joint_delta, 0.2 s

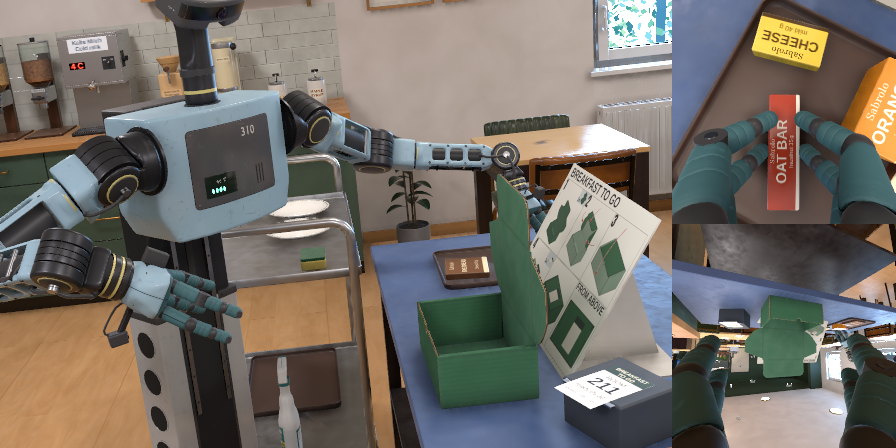R joints -34 59 42 119 119 -74 -150, 391 -300 1085, 34 78 -53, -91 40 0, 112, tips 19 -66 131, 19 66 131, -19 66 131, -19 -66 131. L joints 155 120 -147 66 -94 70 -153, 353 652 879, 41 -15 -90, -34 -94 0, 14, tips 19 17 130, 19 -13 129, -19 -23 132, -19 23 132. Torso joints 759. Base. Camera 1302 -985 1511, -67 69 -27, 74 67 -10

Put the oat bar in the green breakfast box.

Rt500500500i500500500m500500500r500500500 L501500499499500499500509t500503501i500494502m500505499r500496500 B500500500
